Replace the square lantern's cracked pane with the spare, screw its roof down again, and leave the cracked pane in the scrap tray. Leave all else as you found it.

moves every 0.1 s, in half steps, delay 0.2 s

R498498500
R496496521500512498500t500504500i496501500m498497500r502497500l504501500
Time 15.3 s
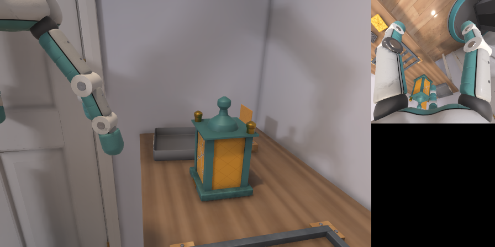C520 R461522301500600500482500598158t500410647i585472647m553573647r447573647l415472647e384401333

R496494553498530496500t500507500i493502500m496494500r504494500l507502500
R495492587497546494500t500510500i491503500m494492500r506492500l509503500
R491490610497558492500t500510500i491503500m494492500r506492500l509503500
R490488616499564490500t500509500i490503500m494492500r506492500l510503500
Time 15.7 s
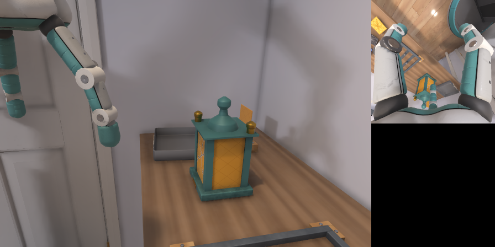C520 R461522308502600499497501600153t500416647i580474647m550568647r450568647l420474647e382400335

R490488616499564490500t500506500i490504500m494491500r506491500l510504500
R492490612501564490500t500505500i490504500m494491500r506491500l510504500
R493492610503562490500t500505500i490504500m494491500r506491500l510504500
R495490607503560490500t500506500i490503500m494491500r507491500l510503500
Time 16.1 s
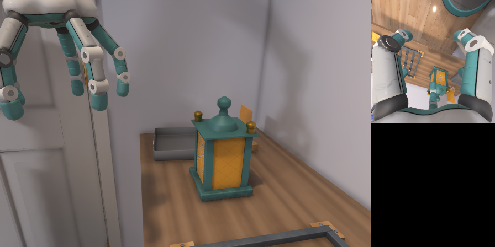C520 R460519333507600494542502591128t500426647i568478647m542558647r458558647l432478647e374397343

R493490608505560489500t500507500i489503500m493491500r507491500l511503500
R493490608505560489500t500508500i489503500m493491500r507491500l511503500
R493490608505560489500t500509500i489503500m493491500r507491500l511503500
R493492606506560487500t500509500i489504500m493491500r507491500l511504500
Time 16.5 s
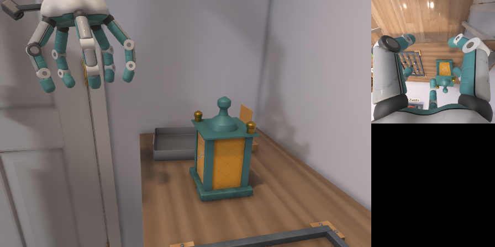C520 R459517360513599491581495559103t500435647i554482647m533546647r467546647l446482647e370396349

R493492594506554487500t500509500i489504500m493491500r507491500l511504500
R495492577507544491500t500509500i489504500m493490500r507490500l511504500
R497496545505526495500t500510500i489504500m493490500r507490500l511504500
R498498514502510498500t500510500i489504500m493490500r507490500l511504500
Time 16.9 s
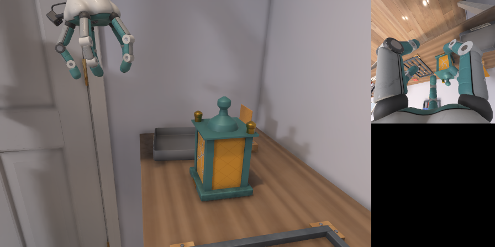C520 R458516379517598488595487527081t500445647i543486647m527537647r474537647l457486647e370397352

Rt500511499i488504499m493490499r507490499l512504499
Rt500511499i488503499m493490499r507490499l512504499
R500498496t500511500i489503500r503495500l511503500
Rt500511500i495501500m497496500r503496500l505501500
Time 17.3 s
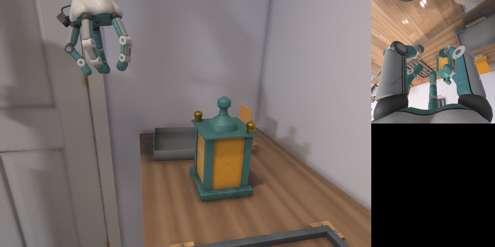C520 R458516383517598488597485519053t500458647i530491647m518525647r482525647l470491647e371397354

R500498496t500511500i496501500m497497500r503496500l504501500
R499496494t500511500
Rt500502499i494502498m497496498r503496498l506502498
Rt500501500i499501500m500499500r501499500l501500500
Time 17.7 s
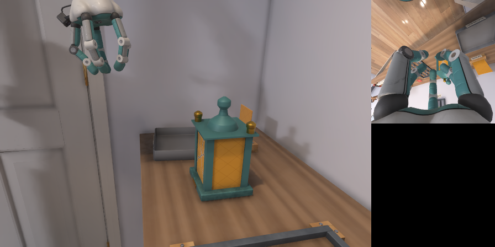C520 R458516383517598488597485519034t500472647i522493647m514519647r486519647l478493647e371397354

Rt500502500
Rt500503499i498501499m499498499r501498499l502501499
Rt500501500i501500500m500500501r500501500l499500500 B502500500
Rt500502500r500501500 B508499500
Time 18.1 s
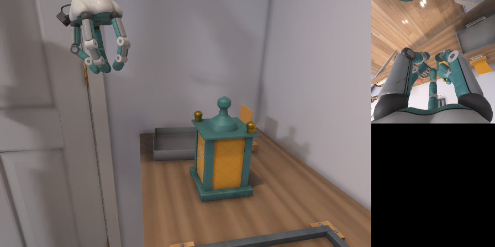C520 R458515383517598488597485519029t500476646i520494646m513518646r487518646l480493646e371397354

Rt500503499i496501498m498497498r503496498l504501498 B518499500
Rt500500501i501499501m500501500r499500501l499500501 B529498500
Rt500500501m500501500r499501501 B537497500
Rt500500501 B543497500
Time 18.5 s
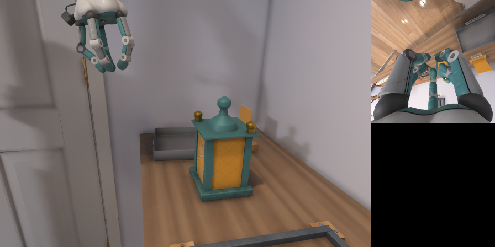C520 R462515383518598488597485519025t500478646i518494645m512516646r489516645l482494645e374397354

B547497500
B549497500
B549496500
B546496500
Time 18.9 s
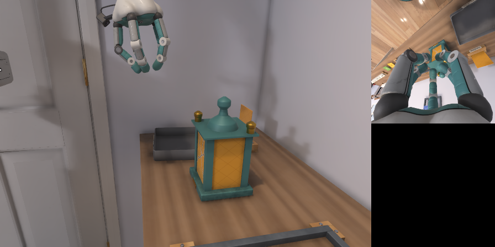C520 R482515386517598488597485519027t500478647i520493647m512518646r487518647l480494647e392397356

B541497500
B534498500
B526499500
B516499500
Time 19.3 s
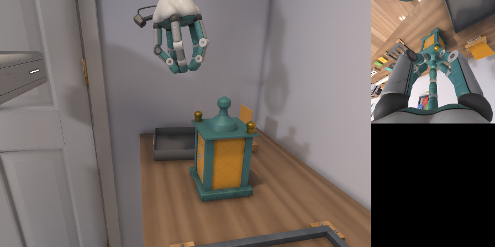C520 R503516388517598488597485519027t500478647i521493647m512518646r487518647l480494647e416397359

R496498497
hold
hold
hold
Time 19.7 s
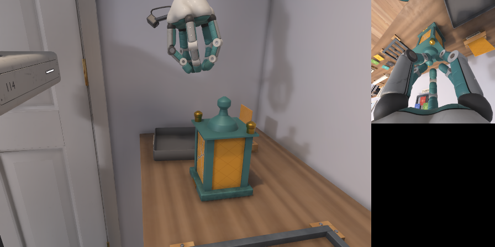C520 R506515388517598488597485519027t500478647i521493647m512518646r487518647l480494647e419397359

hold
hold
hold
hold
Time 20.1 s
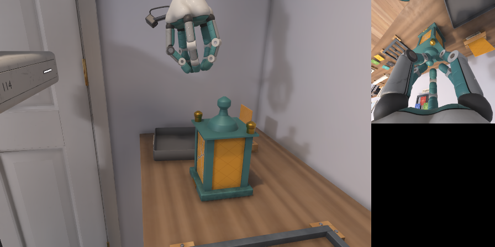C520 R507516388517598488597485519027t500478647i521493647m512518646r487518647l480494647e420397360

hold
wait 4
R498526496
R497558494
R499580492
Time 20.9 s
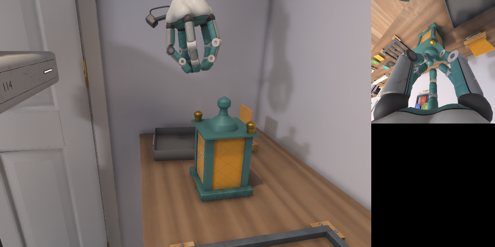C520 R507516388517598488597485519027t500478647i521493647m512518646r487518647l480494647e420397360

R499588492
R499576492
R501556494t500502500i498501500m500499500r501498500l502500500
R503544494t500505500i495502500m498496500r503496500l505501500
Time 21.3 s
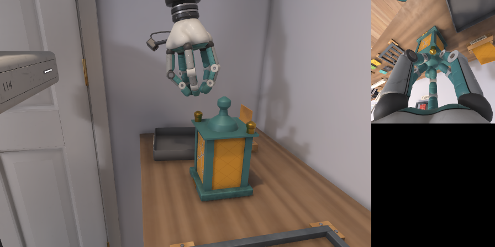C520 R506531387517598488597486519027t500478647i521493647m512518646r487518647l480494647e429400364

R503536494t500505500
R501520496t500505500i494502500m497496501r503496500l506502500
R500506496t500505500i494502500m497496500r500499500l506502500
Rt500501500i494502499m497496500l501501499
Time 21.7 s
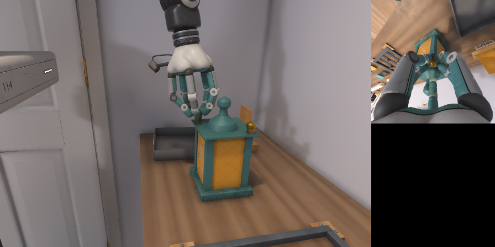C520 R507542386517598488597485519021t500482647i517494647m511515646r489515647l483494647e437403367

Rt500503498i495502497m497496497r504495497l506502497
R500500498500494500500t500507495i489503492m493491493r508489493l512504492
R500498496493458505500t500510494i487504491m492489491r510487491l516505491
R500498498487420510500t500508496i489504494m494491494r507490494l513505493
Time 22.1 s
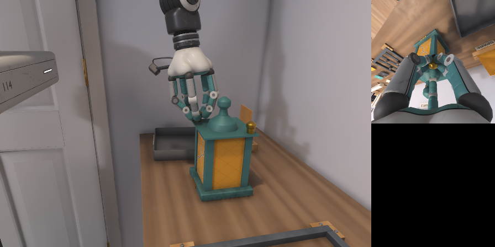C520 R507543386517598488597485519018t500484647i515495648m510513648r489515647l484495648e437404367

R498496498483402512500i489504493m493491494r507490494l512505493
R498496498483398512500t500509495i487504493m493490494r508489493l514506492
R498498498481398512500t500511494i486505491m492489492r509488492l515507490
R500496498481400512500i485505491r510488492l516508490
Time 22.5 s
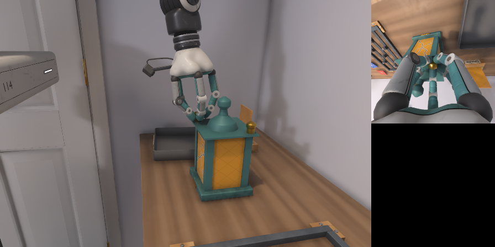C520 R508543386517598488577494563016t500484647i514495647m509513646r490513646l485494647e437404367

R500496498481398512500
R498496498483398512500i485504491m493489493r510489493
R498496498481398512500i486504492m494490494r509491494l514509491
R498498498481398512500i484504491m494489494r510491494l516509490
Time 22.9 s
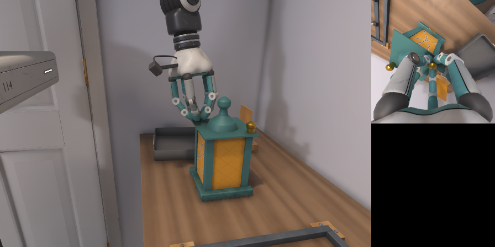C520 R508543386517598488512510599015t500484647i514495647m509512645r490512646l485493647e437404367

R498498498481398512500i484504490r510491493
R498498498481400512500t500512493i483504490
R498498498481400510500r509492494l515509490
R498498498481398510500
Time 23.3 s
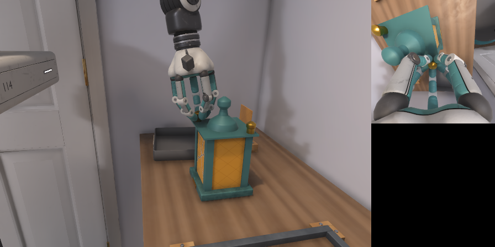C520 R508543386517598489440519578015t500484647i515495647m509512646r490511645l485493647e437404367

R498498498481398512500i482504489m492489493r508492495l514509491
R498498496481398512500
R498498496481398512500
R498500496481406510500t500509495i485503491m493491494r506494496l510506494
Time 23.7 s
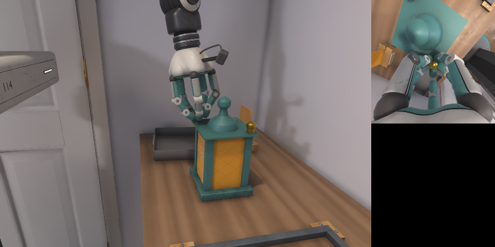C520 R508543386517598489403518513015t500484647i516495648m510512646r491512645l486494646e437404367

R498500496489440505500t500503499i495501498m498497498r502497499l503502499
R498500496496476502500t500499500i501500500m500500499r500499499l500499500
Rt500499500m500500499r499499499l499499500
Rt500499500r499500500l499500500
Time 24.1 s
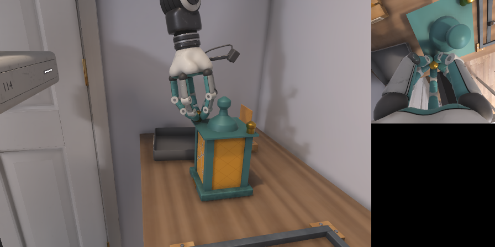C520 R508543387517598489413510451016t500484646i516495648m511513647r492513646l486494646e437404367

Rt500499500i501500500m500501500r499501500l499500500
Rt500497500i503499500m502503500r498502500l497500500
Rt500495499i505499499m503504500r497504499l496499499
Rt500496500i503499500m502503500r498503500
R500498498500502500500t500498500i503499499l497500500
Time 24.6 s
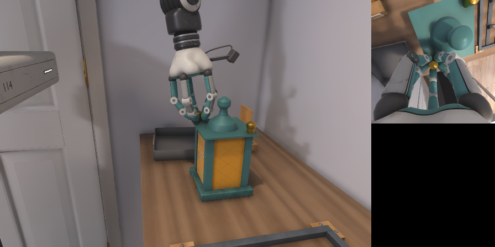C520 R508543386517598488414509449022t500481647i519494648m512515646r489514646l483493647e437404367

R500498498505532495500i501500499m499501500
R498496498513574490500i500500499r500501501
R498496498517598488500
R498498498519604488500
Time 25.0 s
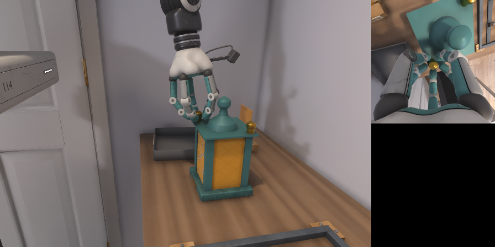C520 R508543386517598488407512465028t500478647i522493647m513518646r488517646l480493646e437404367

R498500498519604488500
R498498496519604488500
R500498496519606488500r499500500
R500498498519606488500
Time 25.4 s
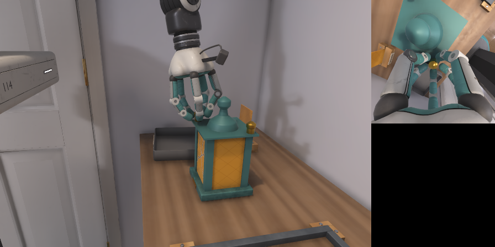C520 R508543386517598488411520541028t500478647i521493647m513518646r488518646l480493646e437404367

R498498498519604488500
R498498498518604486500
R498498496519604488500
R498498496519604488500
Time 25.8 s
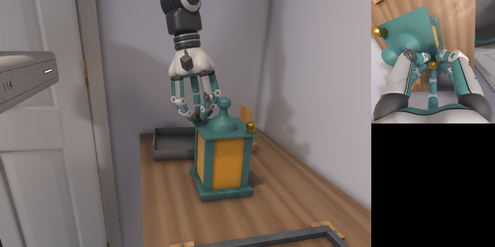C520 R508543386517598488468517593028t500478647i521493647m513518646r487518646l480493646e437404367

R500498498519606488500
R498498498519606488500
R498498498519604488500
R498498496519604488500
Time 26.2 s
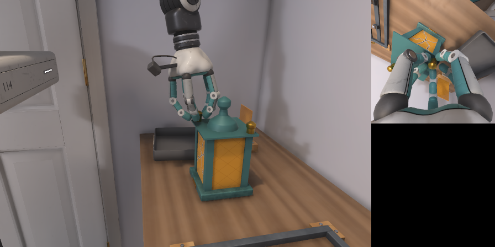C520 R508543386517598488545503589028t500478647i521493647m513518646r487518646l480493646e437404367

R500498496519604488500
R500498496519604488500
R498498498519604488500
R498498498519606488500
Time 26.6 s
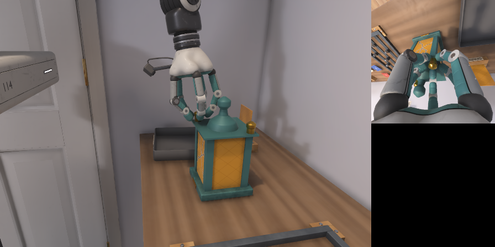C520 R508543386517598488591489541028t500478647i521493647m513518646r487518646l480493646e437404367

R498498498518606486500
R498498496518604486500
R498498496519604488500
R498498496519604488500
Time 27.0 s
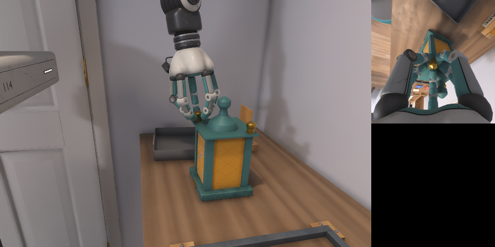C520 R508543386517598488587479455028t500478647i521493647m513518646r487518646l480493646e437404367

R500498498519604488500
R498498498519604488500
R498498498519606488500
R498498496518606486500t500503500i497501500m498498500r502498500l502501500
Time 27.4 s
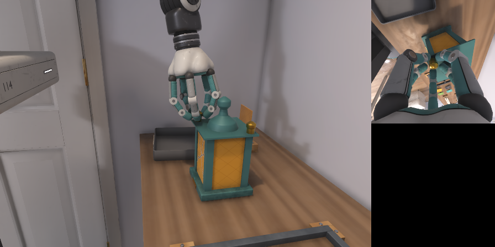C520 R508543386517598488537482409028t500478647i521493647m513518646r487518646l480493646e437404367

R500498496518604486500t500505500i495502500m497496500r503497500l504502500
R498498498517588488500t500505500r503496500
R498498498509548495500t500505500i495502500m497496500r503496500l504502500
Rt500505500i495502500m497496500r503496500l504501500
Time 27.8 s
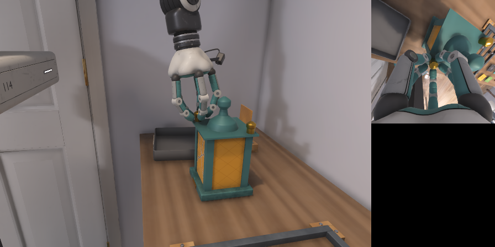C520 R508543386517598488460496408024t500480647i519494647m512517647r488517647l481494646e437404367

R498498496500502500500t500501500i499500500m500500499r503496500l504501501
Rt500502499i496501498m498497498r502498499l502500499
Rt500507496i490503494m494492495r505493495l507502495
Rt500510495i487505493m492489494r507491493l510504493
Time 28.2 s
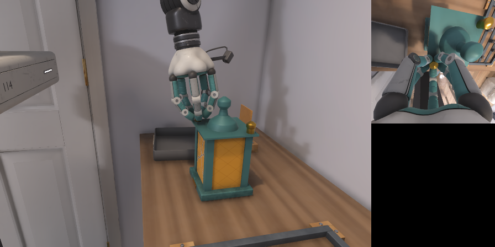C520 R508543386517598488441501419018t500484648i517495648m510514648r490514648l484495647e437404367

Rt500509495m493490494r506491494
hold
hold
R496498499493456505500
R496498499485414510500
